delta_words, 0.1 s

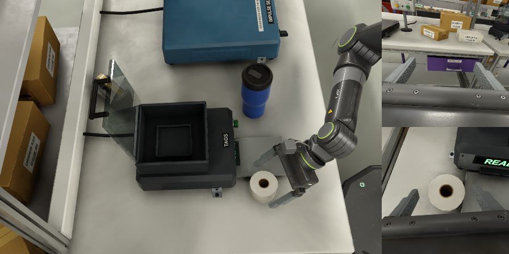R 120 955 381, -67 72 -18, -26 0 97, 102. L 702 863 -223, -99 12 9, 9 -4 100, 110. Camera 1004, -6 87 50, 100 7 0

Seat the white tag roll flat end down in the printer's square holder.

R left 6 down 15 near 1 tipaway 0 L right 0 tipaway 0
